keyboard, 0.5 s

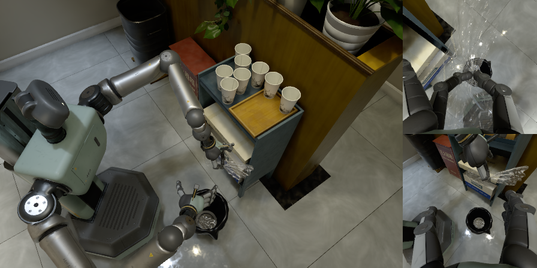R -33 1042 401, 15 59 79, 97 7 -23, 126, tips 0 -75 145, 23 74 147, 0 74 147, -23 74 147. L 81 1145 561, 40 90 -17, -37 -2 -93, 0, tips 0 14 146, 23 -104 128, 0 -2 142, -23 -104 128. Camera 1859, -1 85 53, 100 1 0

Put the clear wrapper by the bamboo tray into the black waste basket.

L> a24 f108 s38 k1 q2 j3
